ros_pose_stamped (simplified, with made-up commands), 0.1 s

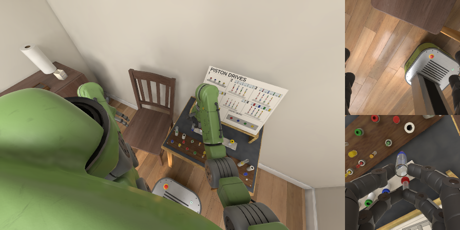R 484 80 178, 0 0 -100, 55 83 0, 10, tips 18 -14 147, 18 12 147, -18 6 145, -18 -6 146. L 259 505 184, 0 0 -100, 51 -86 0, 126, tips 18 74 147, 18 -74 147, -18 -74 147, -18 74 147. Base. Camera 94 36 822, 49 26 -84, 47 -88 0
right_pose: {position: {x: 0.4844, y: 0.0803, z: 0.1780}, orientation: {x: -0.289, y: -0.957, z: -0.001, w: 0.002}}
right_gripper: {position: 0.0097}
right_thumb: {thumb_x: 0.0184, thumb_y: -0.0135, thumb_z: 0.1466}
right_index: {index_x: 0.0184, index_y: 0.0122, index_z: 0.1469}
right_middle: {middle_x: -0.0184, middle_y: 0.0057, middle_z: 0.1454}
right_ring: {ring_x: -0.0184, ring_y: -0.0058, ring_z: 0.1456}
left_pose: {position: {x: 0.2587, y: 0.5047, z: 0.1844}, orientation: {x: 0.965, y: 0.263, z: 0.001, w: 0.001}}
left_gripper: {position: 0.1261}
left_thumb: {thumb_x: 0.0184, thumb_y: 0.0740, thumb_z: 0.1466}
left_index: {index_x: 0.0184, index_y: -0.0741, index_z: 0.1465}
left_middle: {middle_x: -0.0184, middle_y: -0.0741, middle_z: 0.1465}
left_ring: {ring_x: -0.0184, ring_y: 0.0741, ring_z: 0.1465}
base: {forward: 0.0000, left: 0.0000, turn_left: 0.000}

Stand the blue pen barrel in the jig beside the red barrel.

right_pose: {position: {x: 0.5148, y: 0.0365, z: 0.1782}, orientation: {x: -0.289, y: -0.957, z: 0.001, w: 0.002}}
right_gripper: {position: 0.0000}
right_thumb: {thumb_x: 0.0184, thumb_y: -0.0041, thumb_z: 0.1428}
right_index: {index_x: 0.0184, index_y: -0.0017, index_z: 0.1410}
right_middle: {middle_x: -0.0184, middle_y: -0.0040, middle_z: 0.1407}
right_ring: {ring_x: -0.0184, ring_y: 0.0049, ring_z: 0.1407}
left_pose: {position: {x: 0.2588, y: 0.5045, z: 0.1845}, orientation: {x: 0.965, y: 0.262, z: 0.001, w: 0.001}}
base: {forward: -0.0001, left: 0.0000, turn_left: 0.000}
